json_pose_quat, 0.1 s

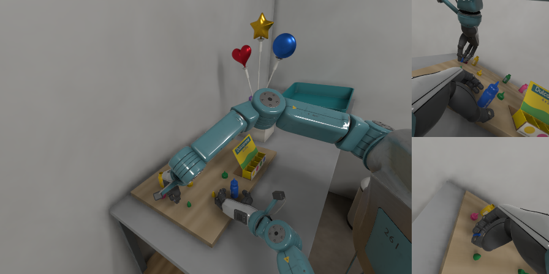R 680 -260 58, 0 -1 -100, 47 -88 1, 5, tips 16 36 124, 24 55 125, 7 56 125. L 490 -265 46, -13 -94 -33, -99 14 0, 52, tips 15 -13 124, 21 -80 125, 4 -80 125. Base. Camera 575 215 555, -2 -86 -51, -100 6 -7
{"right": {"position": [0.680, -0.260, 0.058], "rotation": [0.003, 0.970, 0.242, 0.002], "gripper": 0.005, "thumb": [0.016, 0.036, 0.124], "index": [0.024, 0.055, 0.125], "middle": [0.007, 0.056, 0.125]}, "left": {"position": [0.490, -0.265, 0.046], "rotation": [0.438, 0.534, -0.615, 0.382], "gripper": 0.052, "thumb": [0.015, -0.013, 0.124], "index": [0.021, -0.080, 0.125], "middle": [0.004, -0.080, 0.125]}, "base": [0.000, 0.000, 0.000]}

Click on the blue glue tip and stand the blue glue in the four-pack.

{"right": {"position": [0.627, -0.263, 0.080], "rotation": [0.003, 0.971, 0.238, 0.000], "gripper": 0.000, "thumb": [0.016, 0.041, 0.122], "index": [0.023, 0.051, 0.124], "middle": [0.007, 0.052, 0.124]}, "left": {"middle": [0.004, -0.081, 0.125]}}
